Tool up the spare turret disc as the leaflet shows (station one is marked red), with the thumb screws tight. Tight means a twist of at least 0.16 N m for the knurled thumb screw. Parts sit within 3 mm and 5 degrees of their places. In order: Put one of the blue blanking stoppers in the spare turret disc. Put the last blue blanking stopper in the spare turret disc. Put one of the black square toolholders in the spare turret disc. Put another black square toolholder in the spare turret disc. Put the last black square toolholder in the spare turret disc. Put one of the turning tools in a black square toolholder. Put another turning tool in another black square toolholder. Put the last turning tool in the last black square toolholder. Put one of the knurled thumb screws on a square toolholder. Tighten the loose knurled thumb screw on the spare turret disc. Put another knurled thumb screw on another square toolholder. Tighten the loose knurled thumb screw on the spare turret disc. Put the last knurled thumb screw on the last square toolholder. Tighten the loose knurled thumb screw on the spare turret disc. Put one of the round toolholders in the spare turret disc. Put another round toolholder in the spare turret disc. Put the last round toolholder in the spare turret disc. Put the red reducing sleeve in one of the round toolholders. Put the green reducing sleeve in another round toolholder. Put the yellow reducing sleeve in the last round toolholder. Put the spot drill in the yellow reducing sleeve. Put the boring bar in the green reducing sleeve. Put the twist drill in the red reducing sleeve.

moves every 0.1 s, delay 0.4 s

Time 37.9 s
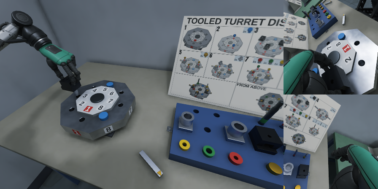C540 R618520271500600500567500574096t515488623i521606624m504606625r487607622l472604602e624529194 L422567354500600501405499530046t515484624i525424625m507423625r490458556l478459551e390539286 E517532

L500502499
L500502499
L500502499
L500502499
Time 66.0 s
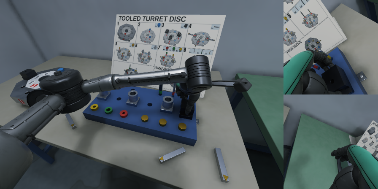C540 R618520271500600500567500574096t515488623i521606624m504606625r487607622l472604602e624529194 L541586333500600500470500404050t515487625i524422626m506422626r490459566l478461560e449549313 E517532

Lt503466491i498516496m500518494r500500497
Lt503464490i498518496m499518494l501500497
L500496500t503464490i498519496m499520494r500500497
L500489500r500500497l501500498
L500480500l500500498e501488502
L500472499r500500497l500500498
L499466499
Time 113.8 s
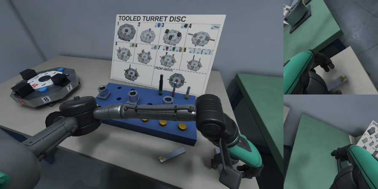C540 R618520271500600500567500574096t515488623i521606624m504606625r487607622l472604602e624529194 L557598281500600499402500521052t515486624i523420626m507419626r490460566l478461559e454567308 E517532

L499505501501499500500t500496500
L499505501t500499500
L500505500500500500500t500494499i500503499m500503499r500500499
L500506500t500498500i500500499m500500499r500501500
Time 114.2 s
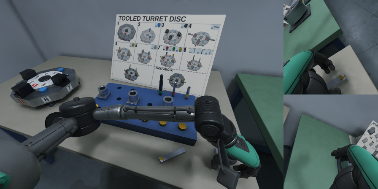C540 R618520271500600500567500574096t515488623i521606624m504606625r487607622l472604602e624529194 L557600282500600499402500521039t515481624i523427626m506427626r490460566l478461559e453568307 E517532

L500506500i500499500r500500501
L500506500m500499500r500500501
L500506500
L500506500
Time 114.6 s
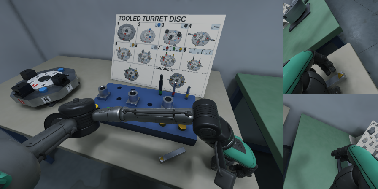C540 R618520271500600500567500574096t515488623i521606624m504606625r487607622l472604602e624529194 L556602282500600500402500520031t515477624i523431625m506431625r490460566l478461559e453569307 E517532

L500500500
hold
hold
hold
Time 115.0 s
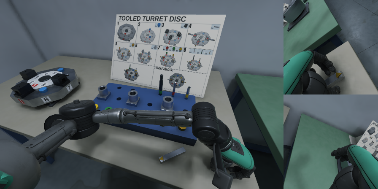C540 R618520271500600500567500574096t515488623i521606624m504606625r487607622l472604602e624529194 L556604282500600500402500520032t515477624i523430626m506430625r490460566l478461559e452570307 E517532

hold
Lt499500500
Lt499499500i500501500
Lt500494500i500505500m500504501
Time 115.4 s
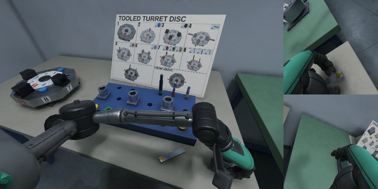C540 R618520271500600500567500574096t515488623i521606624m504606625r487607622l472604602e624529194 L556604282500600500402500520032t515477624i523430626m506430625r490460566l478461559e453570307 E517532

L499500500
Li500506500m500505500
L500500500t500495500i500506500m500506500
Lt500496500i500506500m500506500
Lt500495500i500506500m500506500
Lt500495500i500502500m500506500
Lt500499500m500504500
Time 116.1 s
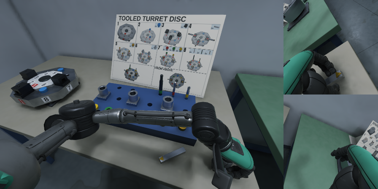C540 R618520271500600500567500574096t515488623i521606624m504606625r487607622l472604602e624529194 L556604282500600500402500520022t515471625i523436626m506434626r490460566l478461559e452570307 E517532

Lt501489497i499506498m499505498r500500499
Lt502480492i498511496m499509495r500500497l501500498
Lt502473489i498514495m499512493
Li498513495r500500497l501499497
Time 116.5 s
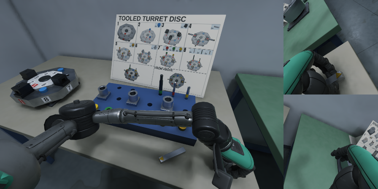C540 R618520271500600500567500574096t515488623i521606624m504606625r487607622l472604602e624529194 L556604282500600500402500520014t515469625i524440626m507441626r490460566l478461559e453570307 E517532

L500496500i498514495m499513494r500500497
L500489500r500500497l500500498
L498475501r500500497l500500498
L495462503
L483457510501496500500t503474490r500499497l500499498
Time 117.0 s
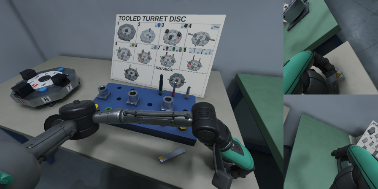C540 R618520271500600500567500574096t515488623i521606624m504606625r487607622l472604602e624529194 L556604282500600500402500520010t515467624i524441625m506441625r490460563l479460556e452570307 E517532

L469463520501490500500
L454474530501485500500
L445483536500483500500r500499498l500499498
L440489539500482501500
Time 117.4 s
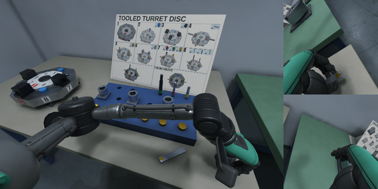C540 R618520271500600500567500574096t515488623i521606624m504606625r487607622l472604602e624529194 L555593283500600500402500520010t515467624i524442626m505441626r490460560l479460554e451565309 E517532

L439491540500482501500e434487486
L439492540501482501500r499499499
L439491540501482500500
L438491539501482501500
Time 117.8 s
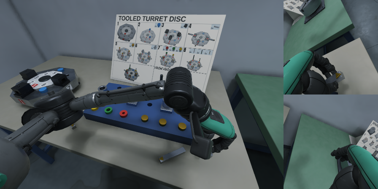C540 R618520271500600500567500574096t515488623i521606624m504606625r487607622l472604602e624529194 L536584295501600501400501500010t515467624i524442626m505441626r490459557l478458552e430561308 E517532

L438491540501482501500
L439491540501482501500
L439491540501482500500
L439491539500482501500
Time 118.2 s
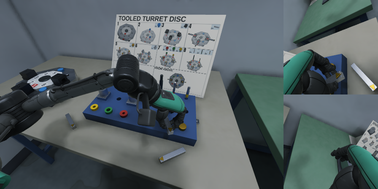C540 R618520271500600500567500574096t515488623i521606624m504606625r487607622l472604602e624529194 L512580311500600502403501475010t515467624i524442626m505441626r490458556l478458551e405555298 E517532

L439491539500482501500
L440491539501482501500
L440491540501482500500
L440491539501482500500
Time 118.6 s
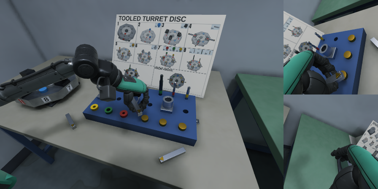C540 R618520271500600500567500574096t515488623i521606624m504606625r487607622l472604602e624529194 L487577327500600503413501451010t515467624i524442626m505441626r490458556l478458551e388546283 E517532

L440491539501482501500
L440491539501482501500
L440491539501482501500
L440490539501482500500
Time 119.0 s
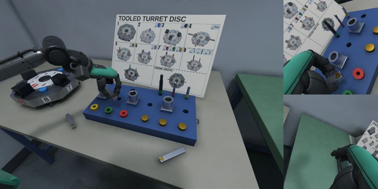C540 R618520271500600500567500574096t515488623i521606624m504606625r487607622l472604602e624529194 L463573343499600503427501431010t515467624i524442626m505441626r490458556l478458551e380538272 E517532

L440491539501482501500
L445497536501483501500
L453508531501485501500
L468519522501490501500
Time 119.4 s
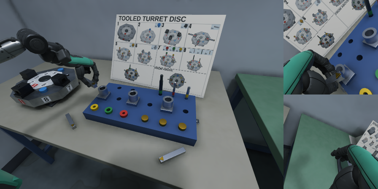C540 R618520271500600500567500574096t515488623i521606624m504606625r487607622l472604602e624529194 L438570359498600503447502415010t515467624i524442626m505441626r490458556l478458551e379535269 E517532

L484526512501495501500
L496523503
L500511500
hold
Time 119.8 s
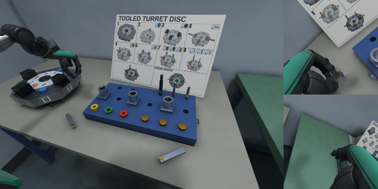C540 R618520271500600500567500574096t515488623i521606624m504606625r487607622l472604602e624529194 L417571372497600503467502406010t515467624i524442626m505441626r490458556l478458551e380537271 E517532

L501499500
hold
hold
L498499501500500497500
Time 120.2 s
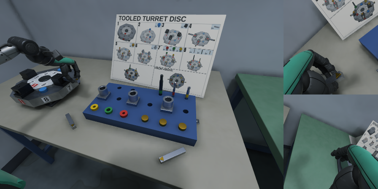C540 R618520271500600500567500574096t515488623i521606624m504606625r487607622l472604602e624529194 L414578374496600504469502405010t515467624i524442626m505441626r490458556l478458551e380537271 E517532

L496499502499499495500
L494500502498499494500
L496502501498499495500t504474489i497514494m500513493r500499500
L498503501
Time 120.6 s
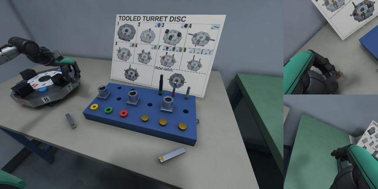C540 R618520271500600500567500574096t515488623i521606624m504606625r487607622l472604602e624529194 L414578375497600504469503405010t515467624i524442626m505441626r490458556l478458551e380537271 E517532

L499504500500500499500
L500504500
L500504499
L500504499
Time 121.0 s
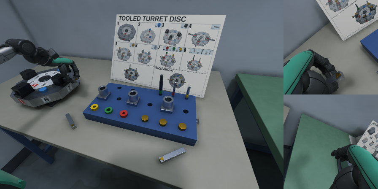C540 R618520271500600500567500574096t515488623i521606624m504606625r487607622l472604602e624529194 L413579375504600502471503404010t515467624i524442625m506441626r490457556l478458551e380538271 E517532

L500504499
hold
hold
hold
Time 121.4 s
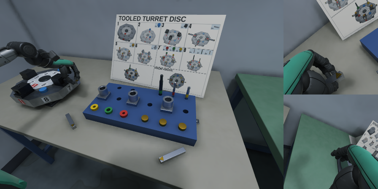C540 R618520271500600500567500574096t515488623i521606624m504606625r487607622l472604602e624529194 L413581375504600502470503405010t515467624i524442625m506441625r490457556l478458551e380538271 E517532

L500499500500499499500
L499498501499498497500
L498497501498497496500
L498497501498498497500
L497498501499498498500
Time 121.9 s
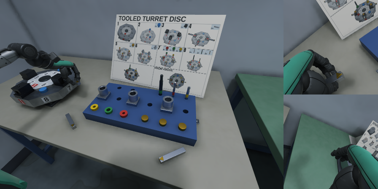C540 R618520271500600500567500574096t515488623i521606624m504606625r487607622l472604602e624529194 L413581375504600502471503404010t515467624i524442625m506442625r490457556l478458551e380538271 E517532

L496499501
L494500501
L494501501
L494500501
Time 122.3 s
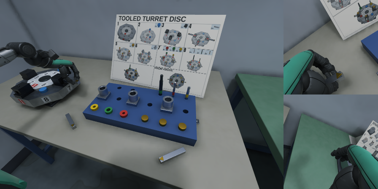C540 R618520271500600500567500574096t515488623i521606624m504606625r487607622l472604602e624529194 L412581376509600500474502404010t515467624i524442625m506442625r490457556l478458551e380538271 E517532

L495500501
L495500502
L494500502
L494499502
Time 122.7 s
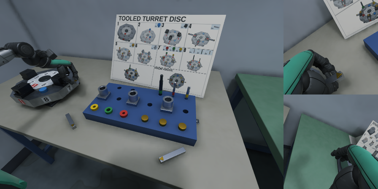C540 R618520271500600500567500574096t515488623i521606624m504606625r487607622l472604602e624529194 L410581376509600500474502403010t515467624i524442625m506442625r490457556l478458551e380538271 E517532

L494499501t503474490m500512494
L495500501500500501500
L494500501
L495500502m498511495
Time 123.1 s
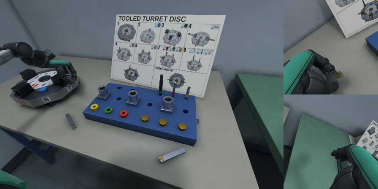C540 R618520271500600500567500574096t515488623i521606624m504606625r487607622l472604602e624529194 L408581377509600500474502403010t515467624i524442625m506442625r490457556l478458551e380539272 E517532

L494500502
L494500502
L494500501
L495500501
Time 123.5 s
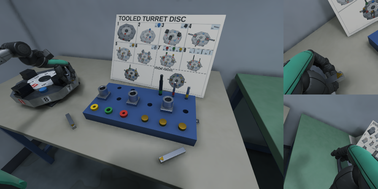C540 R618520271500600500567500574096t515488623i521606624m504606625r487607622l472604602e624529194 L405581378508600500474502403010t516467624i524442625m508442625r490457556l478458551e380539272 E517532

L494500502500500501500
L494500502
L495500502
L495501501501500500500
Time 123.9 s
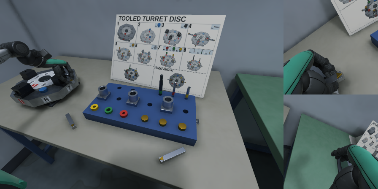C540 R618520271500600500567500574096t515488623i521606624m504606625r487607622l472604602e624529194 L403581378508600500474502403010t515467624i524442625m506441625r490457556l478458551e381539273 E517532

L494501502
L494501501
L500500500
hold
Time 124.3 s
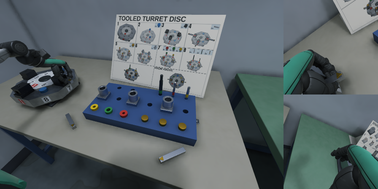C540 R618520271500600500567500574096t515488623i521606624m504606625r487607622l472604602e624529194 L401581379507600500474502403010t516467624i524442625m506442625r490457556l478458551e381540273 E517532

hold
hold
hold
hold
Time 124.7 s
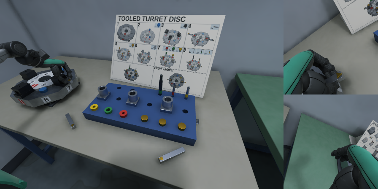C540 R618520271500600500567500574096t515488623i521606624m504606625r487607622l472604602e624529194 L401581379507600501474503403010t515467624i524442625m506441625r490457556l478458551e381539273 E517532

L499501500t503478492i497513496m499510496
Lt501490497i499505498m500504498
Lt500501500i501500500m500499500
Lt500501500i500499500
Lt500502500i500499500m500499500
Lt500502500i499498500m500498500
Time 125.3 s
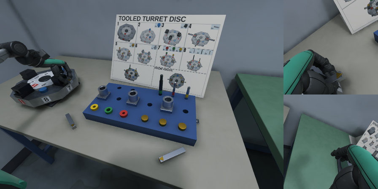C540 R618520271500600500567500574096t515488623i521606624m504606625r487607622l472604602e624529194 L401581379507600501474503403011t515467624i523442626m506441625r490457556l478458551e381539273 E517532

Lt500504500i500495500m500495500
Li500495500m500494500r500500503l500500503
Lt500501500r500500504l501502505
Lm500497500r500501503l501503504
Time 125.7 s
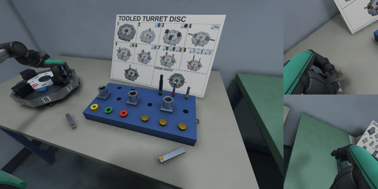C540 R618520271500600500567500574096t515488623i521606624m504606625r487607622l472604602e624529194 L401581379507600501474502403016t515470624i524440626m507439625r490457556l478458551e381539273 E517532

Lm499498500r500502506l501502504
Ll501501503
Lr500500503l500500503
Lr500500502
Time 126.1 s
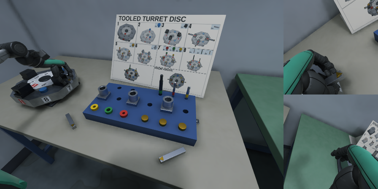C540 R618520271500600500567500574096t515488623i521606624m504606625r487607622l472604602e624529194 L401581379507600501474503403023t515472624i524435626m507434625r490457560l479460555e381539273 E517532

Lm500501500l500500501
hold
L499496500t500504500i500495500m500496500r500501501
L499486500t500505500m500494500
L502475500m500494500
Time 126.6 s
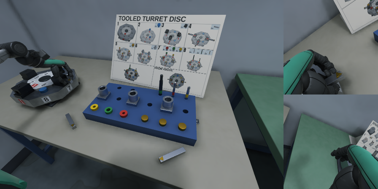C540 R618520271500600500567500574096t515488623i521606624m504606625r487607622l472604602e624529194 L401581379507600501474503403023t515472624i524435626m506433625r490459565l478461559e381539273 E517532

L509467498m500499500
L523468495499498500500
L543481491499494501500m500502500
L560496487499490502500
L568505485500489502500
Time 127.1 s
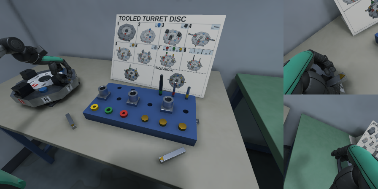C540 R618520271500600500567500574096t515488623i521606624m504606625r487607622l472604602e624529194 L402575379507600501474503403033t515477624i524430626m506428625r490460566l479461559e381539274 E517532

L569507484500490501500
L568508483500490500500
L566507480500490500500
L565507475499491501500
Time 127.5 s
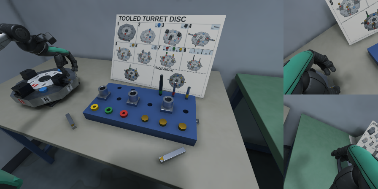C540 R618520271500600500567500574096t515488623i521606624m504606625r487607622l472604602e624529194 L420569375505600501484501401032t515477624i524430626m506429625r490460566l479461559e382540275 E517532

L563508470499491501500e523516527
L560508464499491501500
L556507459499491501500
L552506454499492501500
